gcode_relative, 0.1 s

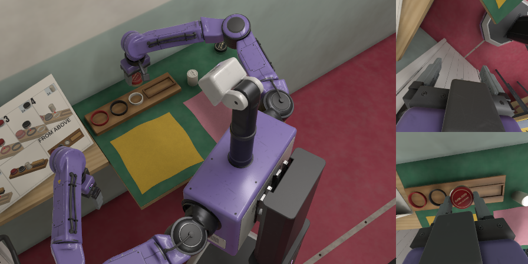R 614 -239 943, 18 -7 -98, -34 -94 1, 52. L 429 262 1004, 0 0 -100, -98 -20 0, 94. Base. Camera -259 653 2368, 32 -47 -82, -84 -54 -2

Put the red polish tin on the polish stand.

T1 G91 G1 X4.9 Y23.8 Z-1.2 A0.1 B0.0 C-0.2 S42.2
